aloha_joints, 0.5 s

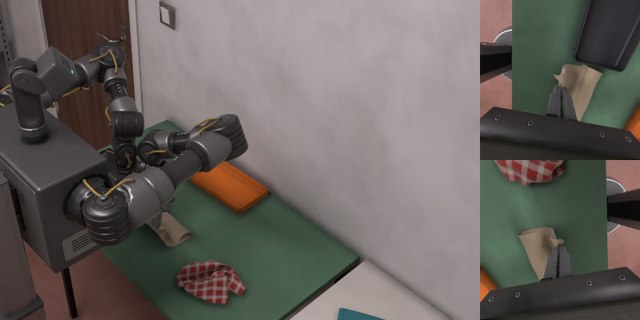R joints 96 1 -114 123 -66 -7 120, 353 -46 884, 0 0 -100, -100 2 0, 2. L joints 95 10 -114 128 -69 -10 114, 358 100 884, 0 0 -100, 100 -3 0, 2. Torso joints 752. Base. Camera -439 -1146 2182, 57 55 -61, 72 -69 5
[1.652, 0.171, -1.983, 2.234, -1.204, -0.179, 1.986, 0.02, 1.683, 0.014, -1.998, 2.139, -1.146, -0.128, 2.096, 0.02, 0.752, 0.000, 0.000, 0.000]

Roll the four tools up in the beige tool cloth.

[1.642, 0.199, -2.006, 1.771, -1.146, -0.015, 1.525, 0.03, 1.673, 0.061, -2.056, 1.703, -1.082, 0.041, 1.650, 0.00, 0.753, 0.000, 0.000, 0.000]
